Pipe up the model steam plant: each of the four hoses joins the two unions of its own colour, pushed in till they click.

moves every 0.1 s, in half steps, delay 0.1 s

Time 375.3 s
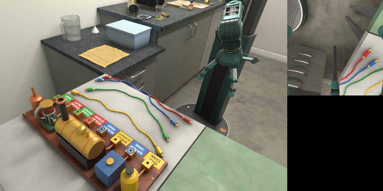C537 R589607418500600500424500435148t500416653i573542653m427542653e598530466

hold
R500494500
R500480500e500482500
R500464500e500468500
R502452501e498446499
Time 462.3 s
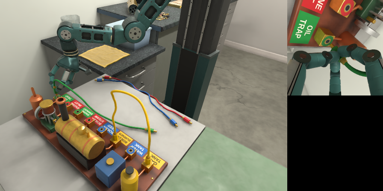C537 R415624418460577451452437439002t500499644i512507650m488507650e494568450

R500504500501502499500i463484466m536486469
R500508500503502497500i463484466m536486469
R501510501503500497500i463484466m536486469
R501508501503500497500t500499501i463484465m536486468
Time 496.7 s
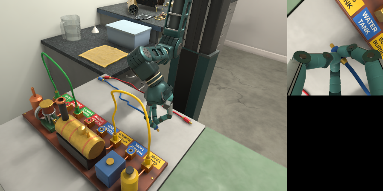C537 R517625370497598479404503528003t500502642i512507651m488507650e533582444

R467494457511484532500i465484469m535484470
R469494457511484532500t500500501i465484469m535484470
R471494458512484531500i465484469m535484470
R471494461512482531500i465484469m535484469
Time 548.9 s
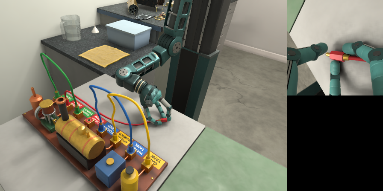C537 R529641394554579471430561537027t500478653i519511652m481511652e535584455

Rt500503498i496498498m504498498
Rt500511494i485491492m515491492
Rt500519488i474485482m526485482
Rt500523485i467481474m533481474
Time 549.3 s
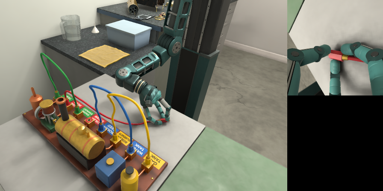C537 R529641394554579471430561537017t500488648i516509651m484509651e535584455

Rt500516490i467481474m533481474
Rt500505498i470483477m529483478
Rt500500502i477486484m525486483
Rt500497504i481489488m520488487
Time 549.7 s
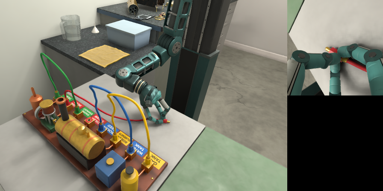C537 R529641394554579471430561537003t500501640i512507649m487507650e535584455

Rt500494506i485492492m516491491
Rt500490507i490494495m511494494
Rt500488507i495497498m505497497
Rt500491504i500499500m500499500
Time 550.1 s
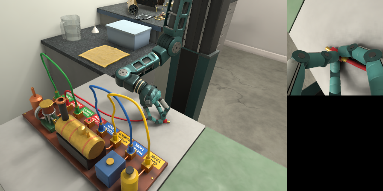C537 R529641394554579471430562537007t500494646i513507650m487508650e535584455

Rt500493503i498499500m502499499
R501502501t500496502
R501500501t500498501
Rt500501500i497498499m504498499
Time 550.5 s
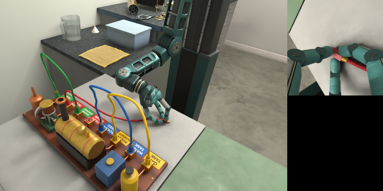C537 R529641395554579471430561537014t500486650i514508650m486508650e535584455

hold
R500500500500500500500
Ri496498499
hold
Rm504497498
Rt500501500
hold
Rm505497498
Ri496497498
hold
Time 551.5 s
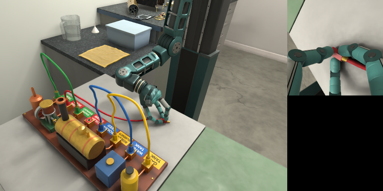C537 R529641395554579471430561537012t500488650i513508651m486508651e535584455

R500504500
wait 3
R501502499
R501498499
R500492500
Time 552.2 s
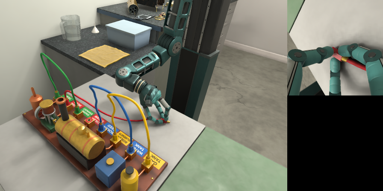C537 R529641394554579471430561537012t500488650i513508651m486508651e535584455

R500484500
R500476500
R501474501
R500478500
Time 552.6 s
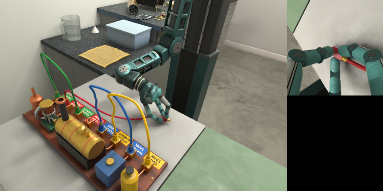C537 R529636395554579471430561537012t500488650i513508651m487508651e536584456

R500488500
hold
hold
hold
hold
